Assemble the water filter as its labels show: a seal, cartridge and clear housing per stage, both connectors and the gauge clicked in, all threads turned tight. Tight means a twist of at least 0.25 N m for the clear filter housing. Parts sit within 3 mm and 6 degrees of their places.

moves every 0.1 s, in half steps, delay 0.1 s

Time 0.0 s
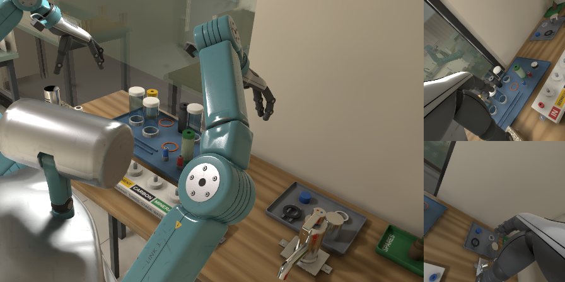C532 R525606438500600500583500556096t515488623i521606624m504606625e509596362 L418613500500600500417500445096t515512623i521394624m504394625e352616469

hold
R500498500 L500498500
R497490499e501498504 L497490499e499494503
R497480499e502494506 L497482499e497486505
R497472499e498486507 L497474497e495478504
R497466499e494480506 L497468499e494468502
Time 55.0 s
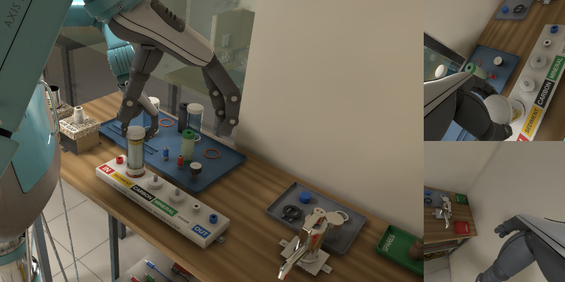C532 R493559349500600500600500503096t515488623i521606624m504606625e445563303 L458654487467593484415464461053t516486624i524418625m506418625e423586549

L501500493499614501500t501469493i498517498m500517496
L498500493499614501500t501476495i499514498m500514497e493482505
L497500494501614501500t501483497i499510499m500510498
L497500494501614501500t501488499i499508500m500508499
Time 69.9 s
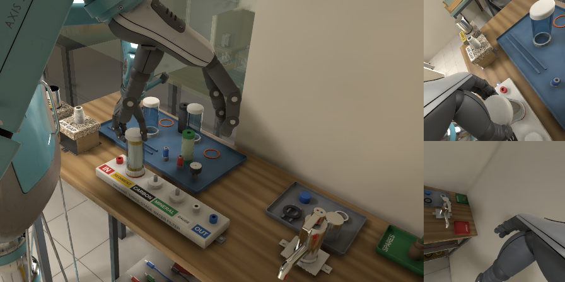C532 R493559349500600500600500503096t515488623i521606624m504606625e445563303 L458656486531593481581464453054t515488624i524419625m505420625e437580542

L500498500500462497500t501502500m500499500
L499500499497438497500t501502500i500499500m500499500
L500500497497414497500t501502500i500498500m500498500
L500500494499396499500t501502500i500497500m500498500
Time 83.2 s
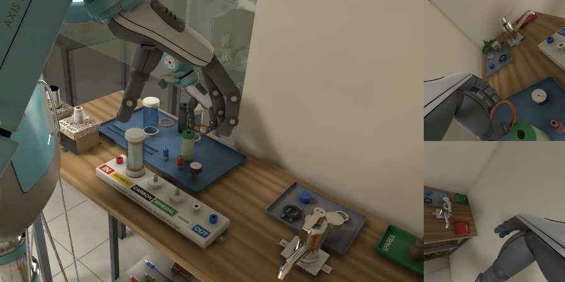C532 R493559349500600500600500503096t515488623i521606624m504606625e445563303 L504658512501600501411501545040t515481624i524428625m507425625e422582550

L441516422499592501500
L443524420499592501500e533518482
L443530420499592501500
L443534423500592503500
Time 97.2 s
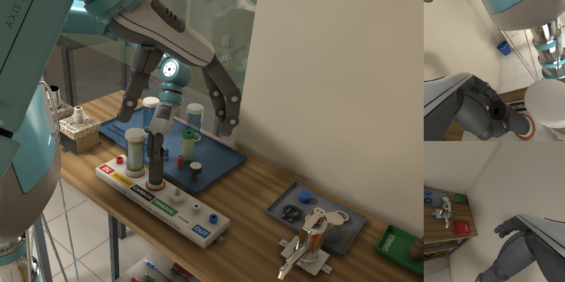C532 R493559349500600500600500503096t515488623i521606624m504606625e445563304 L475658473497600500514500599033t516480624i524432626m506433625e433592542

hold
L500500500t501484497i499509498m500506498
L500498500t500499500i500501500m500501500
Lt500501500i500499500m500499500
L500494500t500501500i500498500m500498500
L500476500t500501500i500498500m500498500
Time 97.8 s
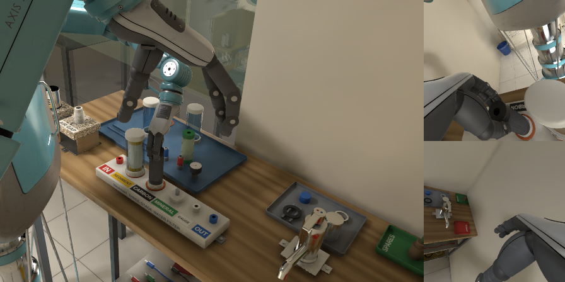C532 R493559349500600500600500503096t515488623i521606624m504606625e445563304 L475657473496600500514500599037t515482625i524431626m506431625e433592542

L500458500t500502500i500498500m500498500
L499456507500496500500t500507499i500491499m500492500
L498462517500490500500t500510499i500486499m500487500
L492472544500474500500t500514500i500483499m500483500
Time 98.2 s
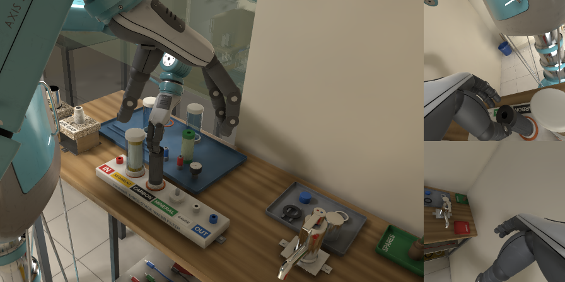C532 R493559349500600500600500503096t515488623i521606624m504606625e445563304 L475650474497600500512500599046t515486624i524425626m506426625e432589544

L488480573500460500500t500511500i500486500m500485500
L483488596499448499500t500506500
L480494604499442499500
L480496607501440499500
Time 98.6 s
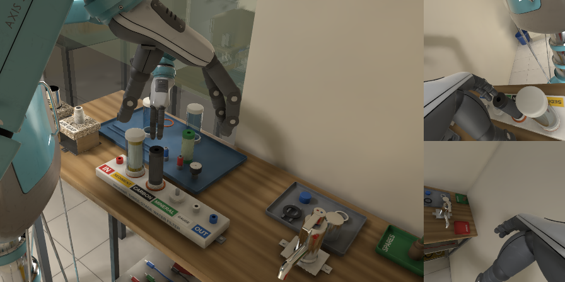C532 R493559349500600500600500503096t515488623i521606624m504606625e445563303 L472646489497600499481501598074t515498624i524408626m506409625e418584552

L482500606503442500500
L482502606501442499500
L480506607500440500500
L479508606500440500500
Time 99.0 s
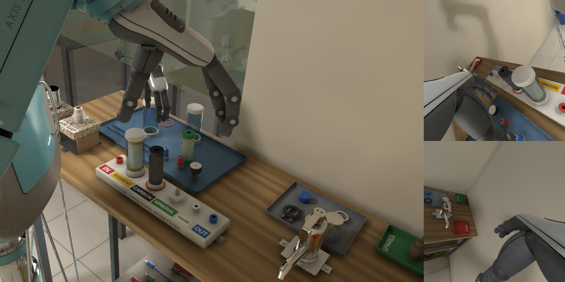C532 R493559349500600500600500503096t515488623i521606624m504606625e445563303 L468646512499600499442500581075t515498624i524408626m506408625e397576557

L481508607501440499500e433472496
L482510606503440500500
L482514606503442500500
L480520601503444500500
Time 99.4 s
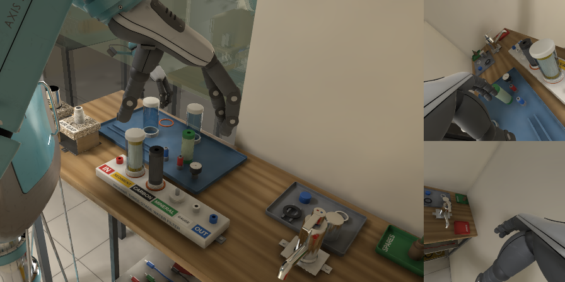C532 R493559349500600500600500503096t515488623i521606624m504606625e445563303 L464648534500600499413500549075t515498624i524408626m506408625e382569556

L483522596501446499500
L489524571501460499500
L492524544501476501500
L497516521501488501500
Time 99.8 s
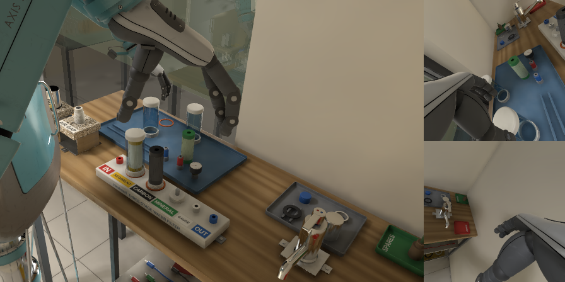C532 R493559349500600500600500503096t515488623i521606624m504606625e445563303 L461653551500600499402500517075t515498624i524408626m506408625e378566555

hold
hold
hold
L500514500t500493500i500504500m500505500
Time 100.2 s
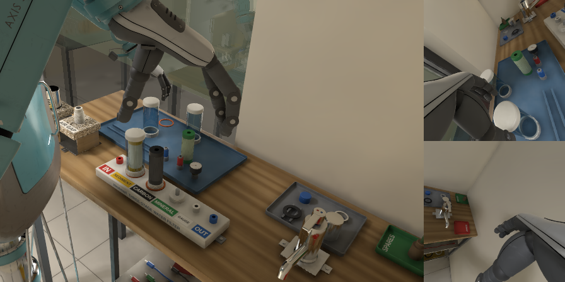C532 R493559349500600500600500503096t515488623i521606624m504606625e445563303 L461654553500600500401500514075t515498624i524408626m506408625e378566555

L499528501
L499532501i500504500m500505500
L500528500t500494500i500504500m500505500
L500520500t500495500i500504500m500505500
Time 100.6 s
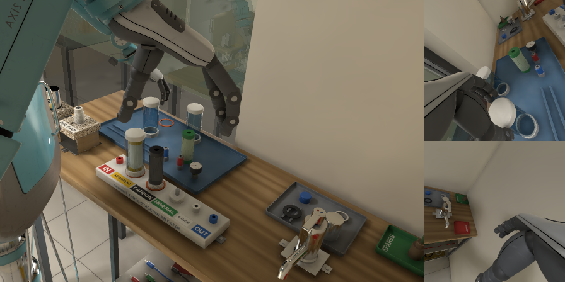C532 R493559349500600500600500503096t515488623i521606624m504606625e445563303 L461659553500600500401500514064t515492624i524412626m506413625e380567556

L500512500t500495500i500504500m500505500
L500506500t500496500i500504500m500505500
Lt500496500i500504500m500505500
Lt500501500i500505500m501500500
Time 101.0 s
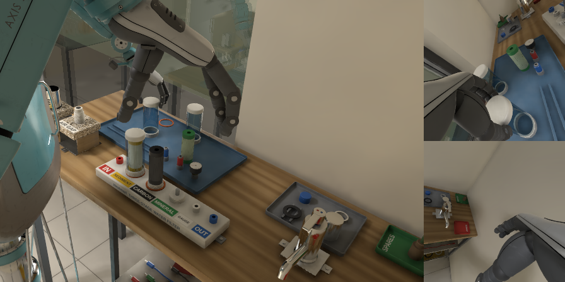C532 R493559349500600500600500503096t515488623i521606624m504606625e445563303 L461661553500600500401500514054t515487624i524417626m506419625e382568556

Li500505500
Lt500494500i500502500m500504499
Lt501478497i499508499m499511498
Lt503465492i499514498m499516496
Lt503463490i498517497m500518495
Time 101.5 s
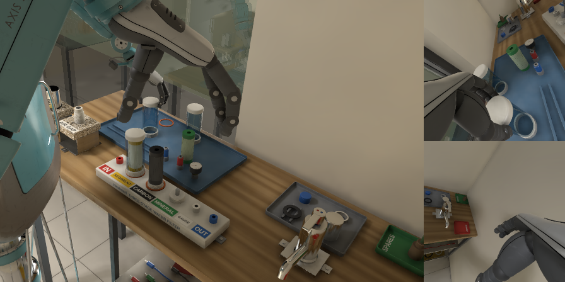C532 R493559349500600500600500503096t515488623i521606624m504606625e445563303 L461661553500600500401500514051t515486624i524420626m506420625e382568556

Lt503463489i498519496m500519494
L503492500m500520494
L504480498500498500500
L508468491500490500500
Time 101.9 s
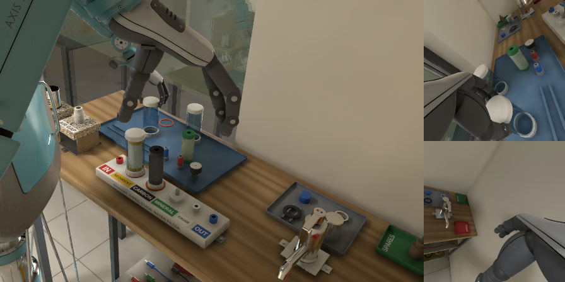C532 R493559349500600500600500503096t515488623i521606624m504606625e445563303 L461661553500600500401500514049t516484624i524420625m506421625e382568556

L515464478500482500500e489494498
L526460469500474500500
L532456462500468500500
L535456459500462500500
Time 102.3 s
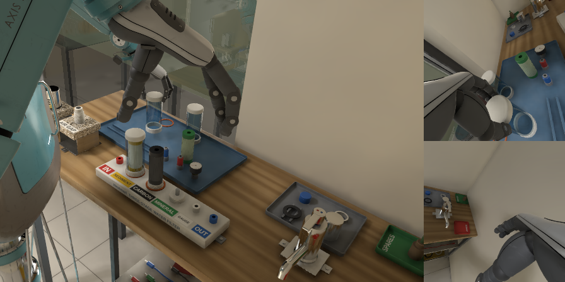C532 R493559349500600500600500503096t515488623i521606624m504606625e445563303 L465653548499600500400499500049t516484624i524420625m506421625e380567555

L536458455499462499500
L535458450499462499500
L532458445500462500500
L530458441500462500500
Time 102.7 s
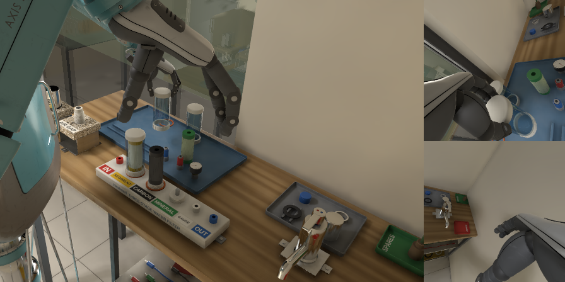C532 R493559349500600500600500503096t515488623i521606624m504606625e445563303 L472644538500600500404500473049t516484624i524420625m506421625e383570556

L528458437500462500500
L525456431500462500500
L522452423500464500500
L519452414500464500500
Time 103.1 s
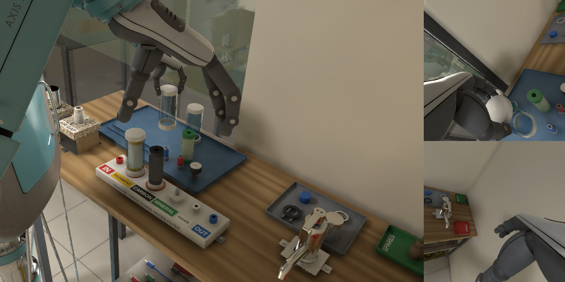C532 R493559349500600500600500503096t515488623i521606624m504606625e445563303 L478635525500600500415500448049t516484624i524420625m506421625e396575557

L513452406501466501500e622518474
L507454403501470501500e628508458
L500458402501474501500e625502447
L494464400499478501500e618490437
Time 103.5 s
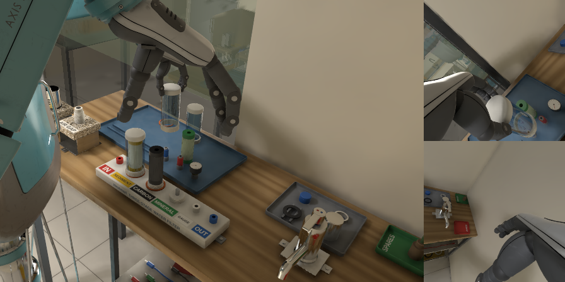C532 R493559349500600499600500503096t515488623i521606624m504606625e445563303 L480625505501600500429500430049t516484624i524420625m506421625e421578551

L489468397499484501500e610464427
L484474399500488500500e599436422
L480486406500492500500e583434419
L480498419e565448424
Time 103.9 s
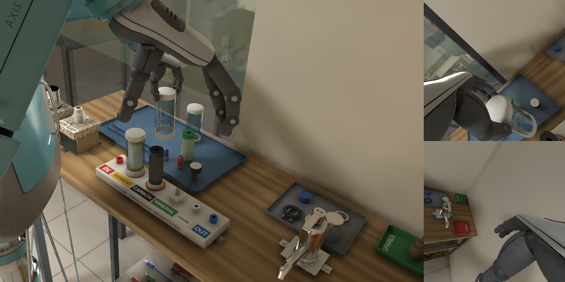C532 R493559349500600499600500503096t515488623i521606624m504606625e445563304 L478619484501600500437500422049t516484624i524420625m506421625e444572537

L483512444499498501500e542470446
L492520471e521484468
L495516490e508494486
Le501498496
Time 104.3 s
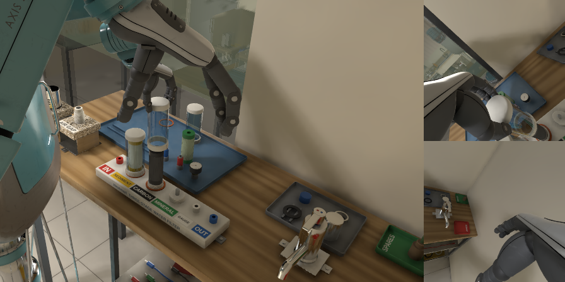C532 R493559349500600500600500503096t515488623i521606624m504606625e445563304 L475622473500600500438500421049t516484624i524420625m506421625e454564525

hold
hold
L500502497t501463489m500519495e501496496
L500506497e502492491
L500512497e502488491
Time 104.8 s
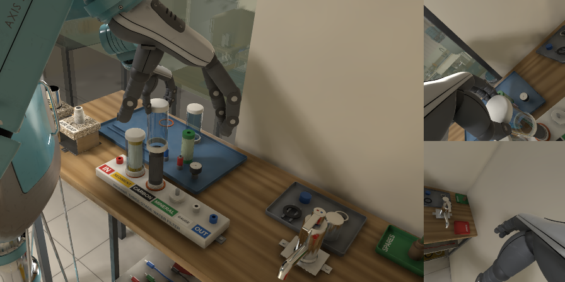C532 R493559349500600500600500503096t515488623i521606624m504606625e445563303 L475622473500600500438500421049t515484624i524420625m506421625e454563524

L499520499e503494494
L500532500e504496493
L500542500e507498490
L500558500e512516487
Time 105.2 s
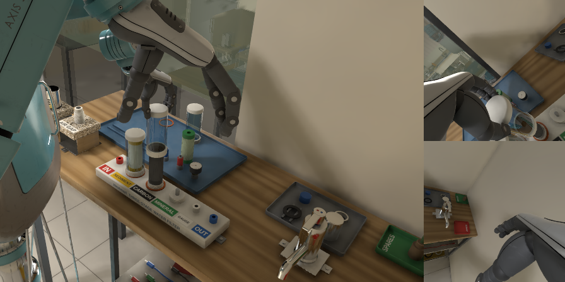C532 R493559349500600500600500503096t515488623i521606624m504606625e445563303 L475627473500600500438500421049t514484624i524420625m507420625e455562523

Re501500499 L500568500e514534488
L500568500t504463489e511540488
L500562500e508540491
L500552500500500500500e507532493
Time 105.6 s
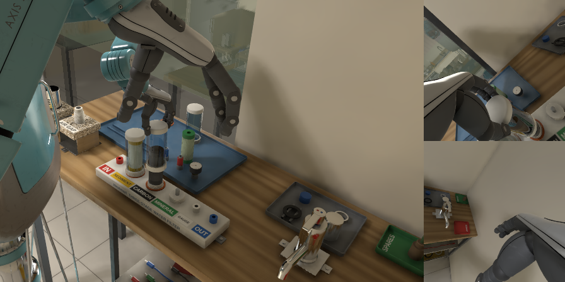C532 R493559349500600500600500503096t515488623i521606624m504606625e445563304 L475640473500600500438500421049t514484624i524420625m507420625e457567521

L500540500e505522491
L499528501
L499522501
L500518500
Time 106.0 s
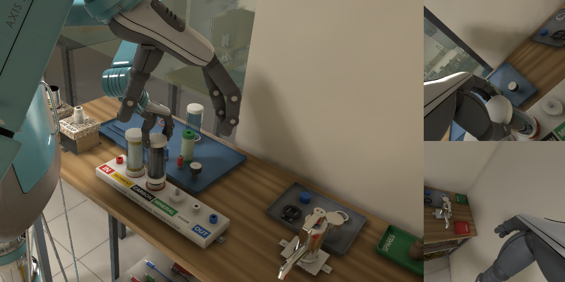C532 R493559349500600500600500503096t515488623i521606624m504606625e445563304 L475649473500600500438500421049t514484624i524420625m507420625e458573519

L500514500
hold
L499502499
Lt505463489
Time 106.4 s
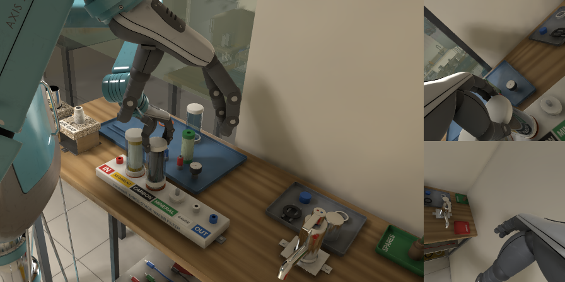C532 R493559349500600500600500503096t515488623i521606624m504606625e445563304 L475652473500600500438500421049t514484624i524420625m507420625e458575519

hold
hold
L497502500500528500500
L499502501500558500500
L499502501500586500500
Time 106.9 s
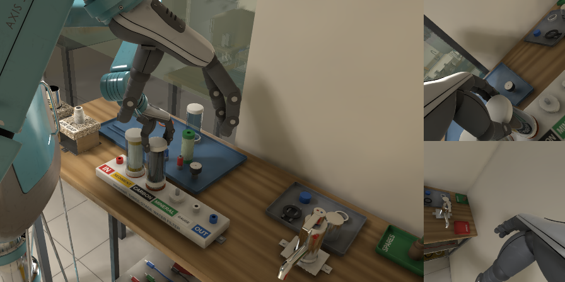C532 R493559349500600500600500503096t515488623i521606624m504606625e445563304 L475652473500600500429500430049t516484624i524420625m507420625e458574520

L497504500500604500500e427508591
L497504500500612500500e398528608
L499502501500614500500e387522600
L499504501500616500500
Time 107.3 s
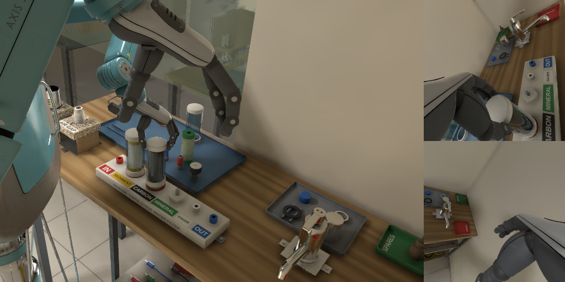C532 R493559349500600500600500503096t515488623i521606624m504606625e445563304 L475652473499600500400499495049t516484624i524420625m506420625e444574537

L499504501500612500500e433470544
L499502501499588499500
L499502501497564500500
Re499500501 L497502500497550500500e512456490
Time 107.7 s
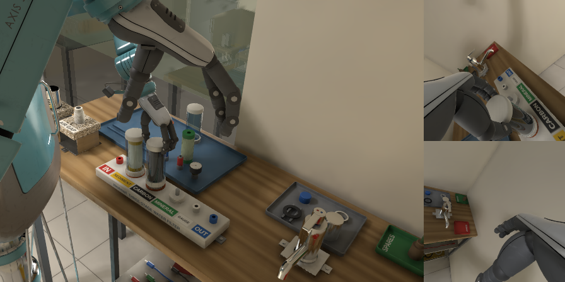C532 R493559349500600500600500503096t515488623i521606624m504606625e445563304 L475652474500600500421500561049t516484624i524420625m506420625e429570547

L497502500500548500500e523446481
L499502501500546500500e520464481
L499504501500542500500
L500502503500538500500
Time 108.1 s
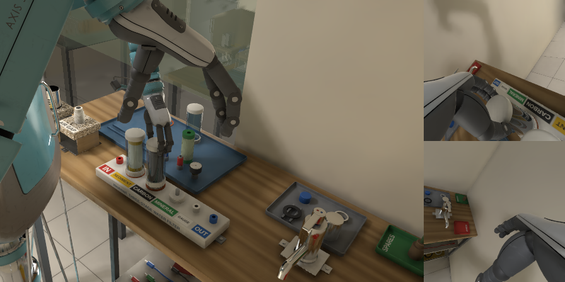C532 R493559349500600500600500503096t515488623i521606624m504606625e445563304 L475652474500600500442500582049t516484624i524420625m506421625e433561544

L500502503500538500500e504512501
Re496498496 L500502500500540500500
L499504501499540501500t501464489i498520497
Re504504504 L499502501499548501500e497556506
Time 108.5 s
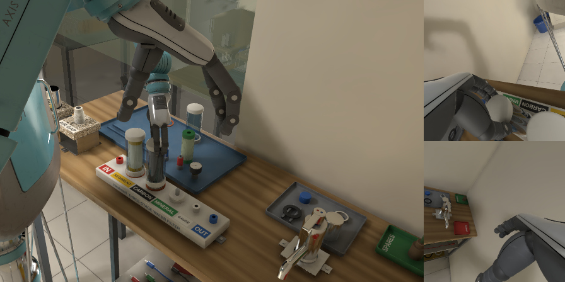C532 R493559349500600500600500503096t515488623i521606624m504606625e444562303 L475652474501600500471500596049t517484624i524420625m506421625e434563544

L500504503501572501500
L500504503500596500500
L500502500499610501500
L500502500499614501500
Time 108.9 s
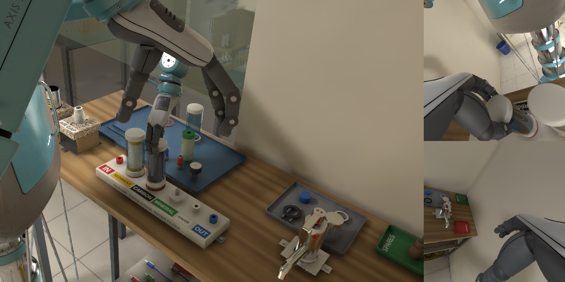C532 R493559349500600500600500503096t515488623i521606624m504606625e445563304 L475652474501600500525500597049t516484624i524420626m506420625e437573542

L500502500500614500500e576512426
L501502499501614501500
L501502499503616500500e563502419
L500502500501616499500
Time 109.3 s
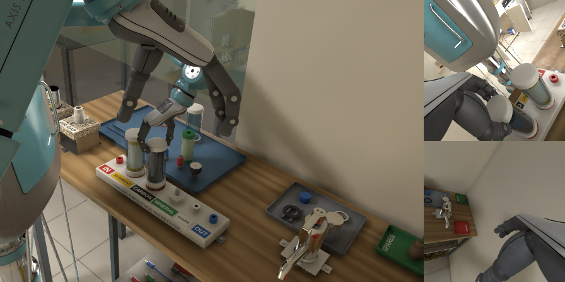C532 R493559349500600500600500503096t515488623i521606624m504606625e445563304 L475652473500600499588500548049t516484624i524420626m506420625e452576529

L500502500500616500500e544496429
L501502499503614500500
L500502500503614500500e530482438
L500502500501604499500
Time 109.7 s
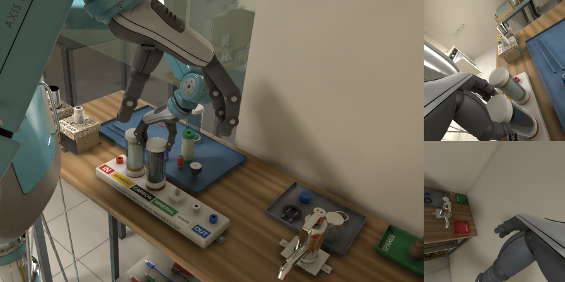C532 R493559349500600500600500503096t515488623i521606624m504606625e445563304 L475652473500600499595500468049t516484624i524420626m507420625e461575514

L500502500501566499500
hold
hold
hold
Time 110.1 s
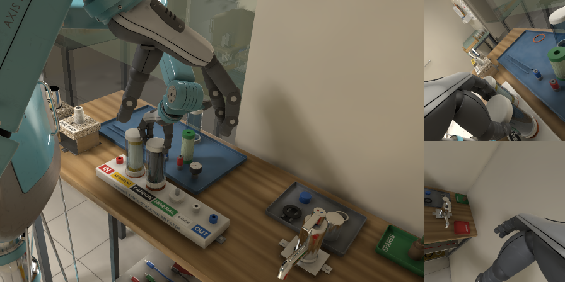C532 R493559349500600500600500503096t515488623i521606624m504606625e445563303 L475652473500600499575500434049t516484624i524420626m507420625e463573509

L500500500500500500500
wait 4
L500500500
hold
hold
hold
L500502500500488500500t500475495i498513498m500513497
L501502501500474500500t500494500i499503500m500503500
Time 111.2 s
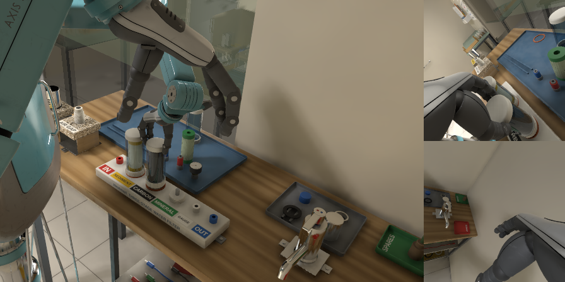C532 R493559349500600500600500503096t515488623i521606624m504606625e445563303 L475652473500600499575500434049t516484624i524420626m507420625e463573509

L501502501500450500500t500501500i500499500m500499500
L503502500500428500500t501501500i500498500m500499500
L503504500500406500500t501501500i500498500m500498500e483510536
L501502501500392500500t501502500i500498500m500498500
